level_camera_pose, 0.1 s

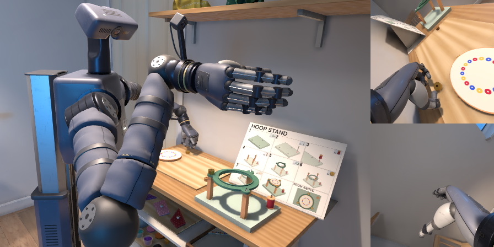R 152 45 481, 100 0 -3, -3 7 -100, 96, tips 15 -12 123, 21 106 124, 4 106 125, -13 107 122, -28 104 102. L 39 559 1509, 0 100 0, -62 0 78, 23, tips 16 -20 107, 17 -73 108, 7 -43 74, -10 -40 66, -21 -39 59. Base. Camera 600, 1 26 96, 100 -4 0
R538511370600500497497507400096t500500500i500500500m500500500r500500500l500500500 L510640627500600500438500578023t500500500i500500500m500500500r500500500l500500500 B500500500

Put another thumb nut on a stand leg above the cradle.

L510642627500600500436500576017t501496500i501505500r500501499
